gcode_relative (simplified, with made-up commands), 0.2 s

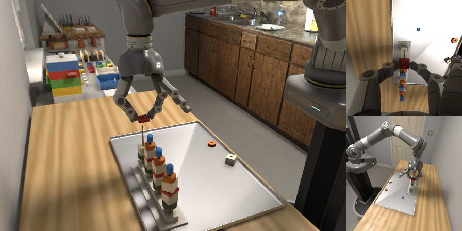R 669 33 200, 1 0 -100, -99 -14 -1, 25, tips 0 -26 176, 30 117 163, 0 23 178, -30 117 163. Base. Camera 754 709 519, -22 -87 -44, -97 24 1

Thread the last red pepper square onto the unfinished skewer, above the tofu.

G91 G1 X0.7 Y-5.5 Z-12.4 A0.0 B0.0 C0.0 S10.8
